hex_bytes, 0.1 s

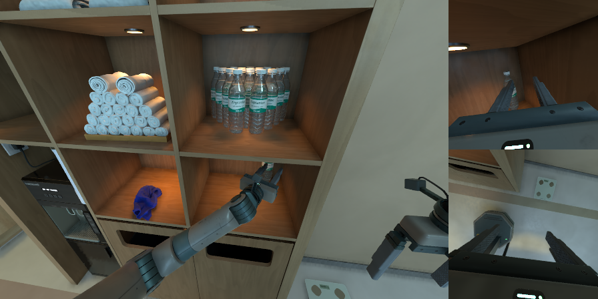R 413 435 197, 0 100 0, 99 0 -10, 128. L 203 414 580, 58 1 82, 82 0 -58, 53. Base. Head 6 29. Camera 1508, 0 48 88, 100 0 0

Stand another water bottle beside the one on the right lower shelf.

80080080080080080000081A88F6F27DB7FC810962800800800800800
